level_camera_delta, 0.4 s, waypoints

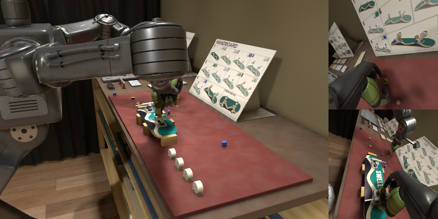R -16 345 841, -1 100 0, 22 0 98, 6, tips 17 33 106, 18 63 107, 7 45 64, -10 42 57, -22 42 51. L 50 392 1188, 0 100 -1, -49 0 -87, 16, tips 17 -25 106, 17 -69 108, 6 -43 74, -10 -40 66, -21 -39 60. Base. Camera 425, 0 36 93, 100 1 0

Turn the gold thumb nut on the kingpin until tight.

R500502500500576500494t501506498i501494498m500500500r500500500l500500500 L500500499500500500499t500500500i500500500m500500499r500500499l500500499 B500500500
